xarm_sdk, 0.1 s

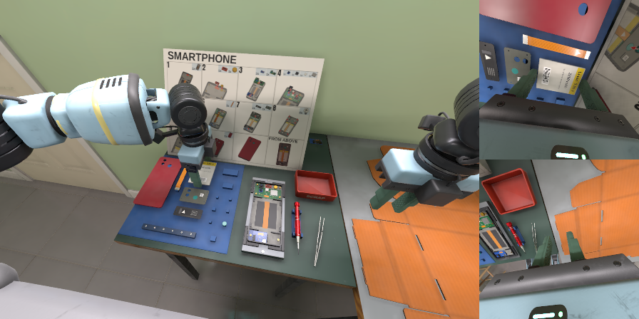R 436 -242 118, 0 0 -100, -1 -100 0, 30. L 532 166 22, 0 0 -100, 100 -2 0, 83. Base. Head 9 49. Camera 222 12 442, 65 10 -75, 15 -99 0
right.set_servo_cartesian([435.7, -242.3, 117.9, -179.9, -0.3, -0.8])
right.set_gripper_position(231)
left.set_servo_cartesian([532.4, 166.2, 22.2, 180.0, 0.0, 89.1])
left.set_gripper_position(642)
base.move(0.0, 0.0, 0.0)
head.move(8.7, 48.6)

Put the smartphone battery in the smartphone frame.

left.set_servo_cartesian([532.4, 166.3, 22.2, 180.0, 0.0, 89.1])
left.set_gripper_position(598)
base.move(-0.1, 0.0, 0.0)
